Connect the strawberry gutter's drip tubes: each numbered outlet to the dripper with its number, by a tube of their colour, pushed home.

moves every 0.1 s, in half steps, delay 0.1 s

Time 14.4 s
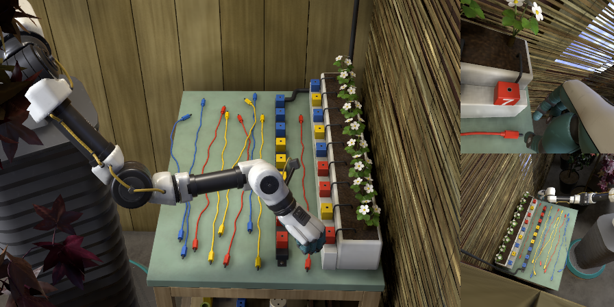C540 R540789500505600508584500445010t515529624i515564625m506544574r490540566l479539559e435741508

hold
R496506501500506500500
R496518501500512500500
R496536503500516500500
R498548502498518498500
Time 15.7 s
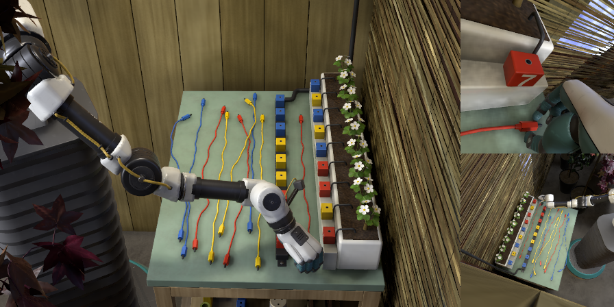C540 R540808500506600506576500435010t515529624i515565625m506544574r490540566l479539559e439741518

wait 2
Rt500505500i500496500
hold
Ri500495500
Rt500499500i500498500
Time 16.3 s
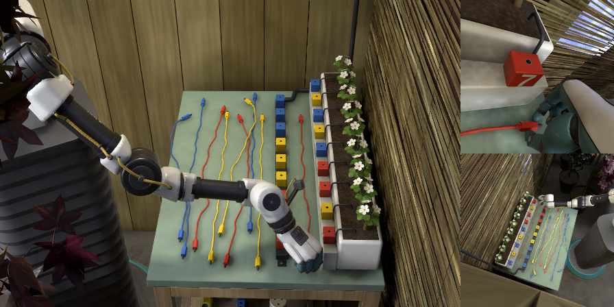C540 R540808500506600506576500435006t515533624i515563626m506544574r490540566l479539559e439741518

Rt500504499i501494498m500500499r500501499l500500499
Rt500505499i501493498m500500497r500500497l501500497
R496496501t500506498
R496494501m500500497r500500497l501500497
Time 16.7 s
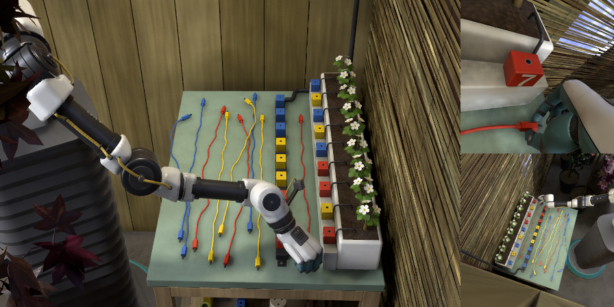C540 R540808500506600506576500435005t515533624i516561625m507544572r491540564l479539558e439741518

R496486501m500500497r500500497
R498476500m500500497l500501498
R498460500m500500497r499501498
R498448500l500501499
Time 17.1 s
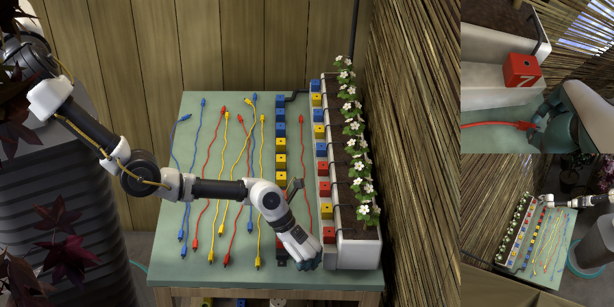C540 R539805500505600506576500435000t515537623i516556624m507544568r491540561l479540555e438742517

R498436502m500500498l500501499
R496432501t500498502i500500501m499499507r500500506l500499505
R496438501t500499502
R498454500t500501501i500499501m500500506r500500505
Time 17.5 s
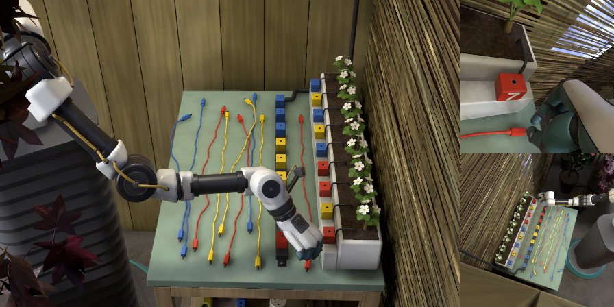C540 R539794500506600506576500435000t515537624i516556625m506543571r490540563l479540557e436742512

R498472502t500504500i500497500
Rt500504500i500496500
Rt500504500i501496500
Ri500497500
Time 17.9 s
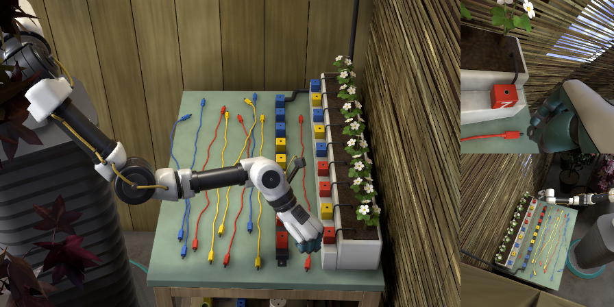C540 R539789500506600506576500435000t515540624i516553626m506544574r490540566l479539559e436741512

Rt500503499i500496499m500500499
R496498501504496497500t500500499i500499499
R496500501509490494500t500494500i499506500
R496506499520480488500t500490500i499511500m500500501
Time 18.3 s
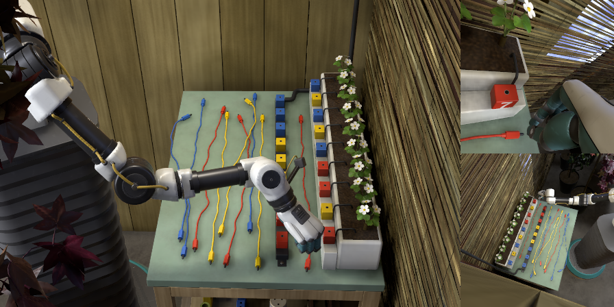C540 R539790500506599508577500436000t515539624i516553625m506544574r490540566l479539559e435742510

R496510499529470484500t500490500i499511500
R495516497535464480500
R496518499535462480500
R498526500529470482500
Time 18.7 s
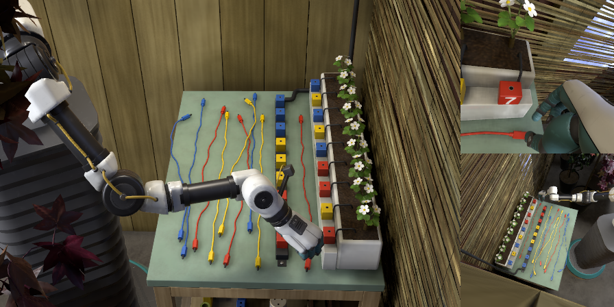C540 R539793501513595529588502453010t515529624i515564625m506544575r490540566l479539559e429741497

R498536500522478487500
R498546500513488493500
R498550502
R496546503
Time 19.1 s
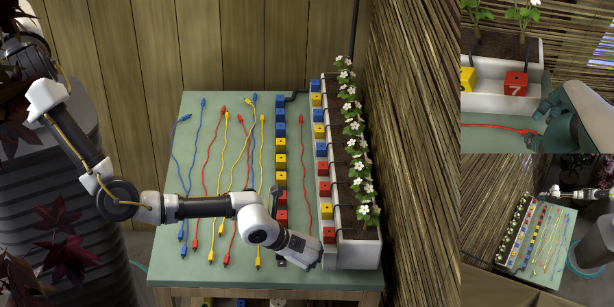C540 R539801501515589543594501466010t515529624i515564625m506544575r490540566l479539559e431740497

R496534503
R496520501
R498510500
R498504500
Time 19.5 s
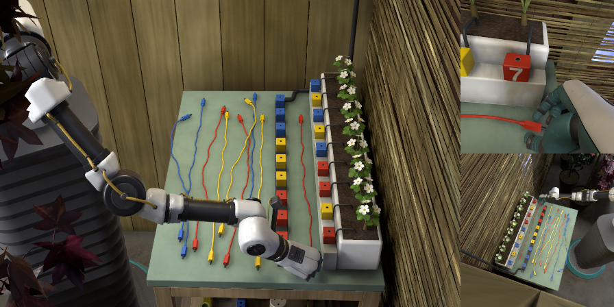C540 R539808501515589543594501466011t515529624i515564625m506544575r490540566l479539559e433740501

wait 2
Ri499501500
Rt499501500
Rt499505500i500496500
hold
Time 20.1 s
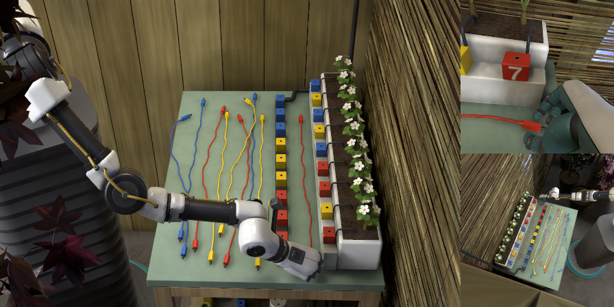C540 R540808501515589543594500466011t516528624i515564625m506544575r490540566l479539559e433740501

Ri500495500
Rt499505500i500495500
Ri501494500
Rt499505500i501494500
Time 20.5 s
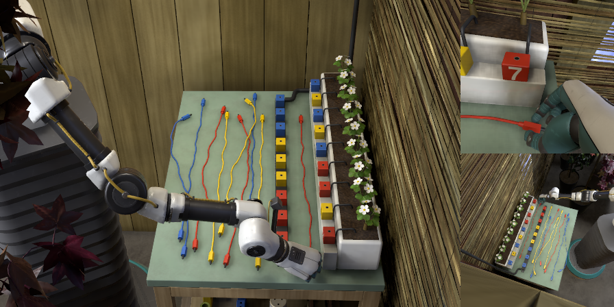C540 R540808501515589543594500466004t516533625i516560626m506544575r490540566l479539559e433740501

R495502503t499503499i500496499
Rt500507497i501493497m500500497r500500498l500500498
Rr500500497
R495498503t499508498i501492498m500500497r500500497l501500497
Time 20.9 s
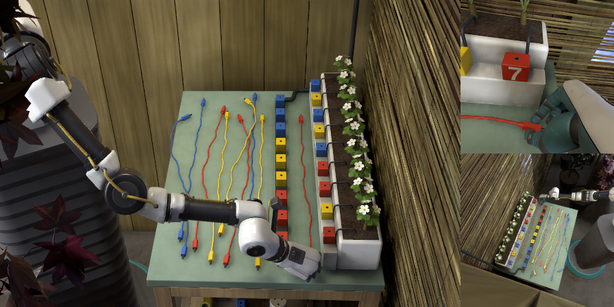C540 R540808501515589543594500466002t516534624i516558626m506544573r490540565l478539558e433740501

R495490503m500500497r500500497
R495480503t500507499m500500497r500500497l501501498
R496466501t501506499i501494498m500500497l500501498
R498450500r500501498
